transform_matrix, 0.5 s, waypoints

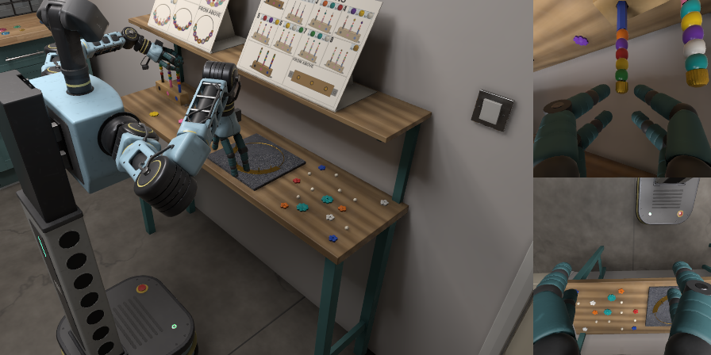R 251 -350 1072, 0 0 -100, 0 100 0, 112, tips 19 -66 131, 19 66 131, -19 66 131, -19 -66 131. L 628 474 979, 73 -42 -54, 50 87 0, 26, tips 18 21 131, 19 -21 131, -19 -20 131, -19 20 131. Base. Camera -314 -1143 1706, 54 61 -58, 75 -66 1
right matrix: -1.000 0.002 -0.003 0.251 0.002 1.000 0.003 -0.350 0.003 0.003 -1.000 1.072; gripper: 0.112; thumb: 0.019 -0.066 0.131; index: 0.019 0.066 0.131; middle: -0.019 0.066 0.131; ring: -0.019 -0.066 0.131
left matrix: -0.472 0.495 0.729 0.628 0.269 0.869 -0.416 0.474 -0.839 -0.001 -0.543 0.979; gripper: 0.026; thumb: 0.018 0.021 0.131; index: 0.019 -0.021 0.131; middle: -0.019 -0.020 0.131; ring: -0.019 0.020 0.131
base: 0.000 0.000 0.000

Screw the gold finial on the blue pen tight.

right matrix: -1.000 0.002 -0.003 0.251 0.002 1.000 0.004 -0.350 0.003 0.004 -1.000 1.072
left matrix: -0.473 0.495 0.729 0.627 0.268 0.869 -0.416 0.474 -0.839 -0.001 -0.544 0.979; middle: -0.019 -0.021 0.131; ring: -0.019 0.021 0.131
